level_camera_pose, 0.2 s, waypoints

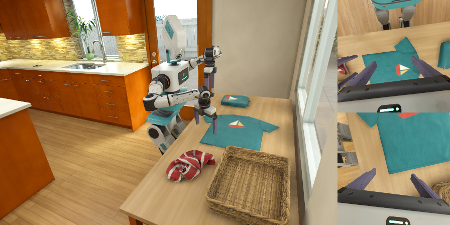R 186 651 1152, 8 97 22, 66 12 -74, 128. L 255 496 1411, 0 100 0, 43 0 90, 128. Base. Camera 1558, -3 42 91, 100 8 0
R547663538508597522566512426128 L564624603500600500543500590128 B500500500

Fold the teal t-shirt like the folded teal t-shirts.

R550662538505599516576507435128
